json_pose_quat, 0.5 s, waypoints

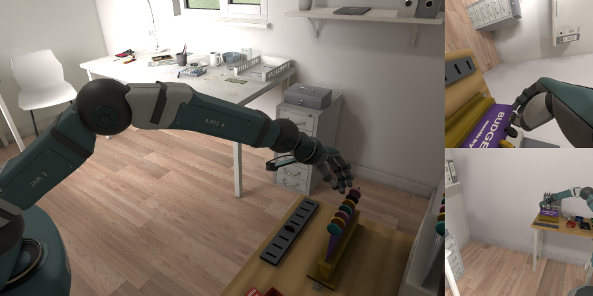R 771 -295 163, 21 -58 -79, 96 29 4, 10, tips 14 34 124, 21 59 125, 4 59 125. Base. Camera 193 -616 659, 48 70 -52, 80 -59 -5
{"arm": {"position": [0.771, -0.295, 0.163], "rotation": [0.271, 0.571, 0.755, -0.178], "gripper": 0.010, "thumb": [0.014, 0.034, 0.124], "index": [0.021, 0.059, 0.125], "middle": [0.004, 0.059, 0.125]}, "base": [0.000, 0.000, 0.000]}

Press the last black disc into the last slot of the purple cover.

{"arm": {"position": [0.675, -0.222, 0.102], "rotation": [0.222, 0.575, 0.770, -0.164], "gripper": 0.013, "thumb": [0.015, 0.033, 0.124], "index": [0.021, 0.060, 0.125], "middle": [0.004, 0.060, 0.125]}, "base": [0.000, 0.000, 0.001]}
